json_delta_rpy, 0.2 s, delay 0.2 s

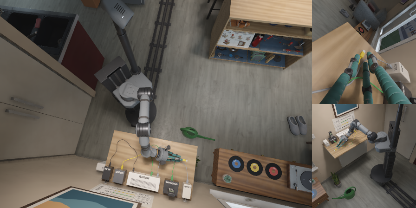R 717 -41 46, 72 49 -50, 41 29 87, 26. Base. Camera 567 -62 1368, -23 13 -96, 66 75 -6

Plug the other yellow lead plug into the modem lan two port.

{"arm": {"position": {"x": 9.7, "y": 4.9, "z": 2.9}, "rotation": {"roll": 0.0, "pitch": 0.0, "yaw": 0.8}}}
